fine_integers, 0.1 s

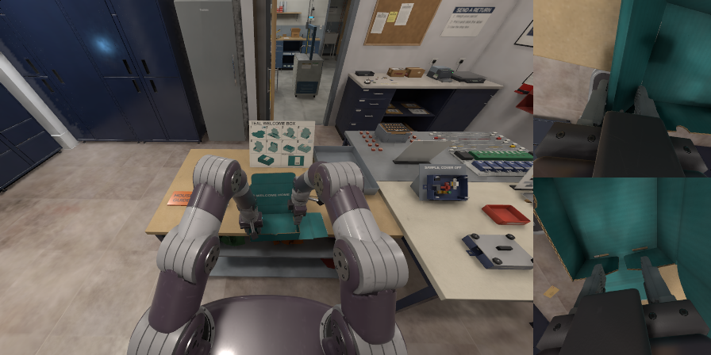R 497 -132 938, 3 0 -100, 100 7 3, 54. L 440 64 903, 5 -6 -100, 7 -100 6, 42. Base. Camera 22 1 1647, 72 1 -69, 1 -100 0
49708,-13189,93826,21291,22795,255,5447,43970,6417,90312,30782,1044,737,4199,0,0,0

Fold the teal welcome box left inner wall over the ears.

49555,-13189,92784,21380,22883,210,5589,44052,6387,90255,30782,1055,711,4166,-5,-4,3
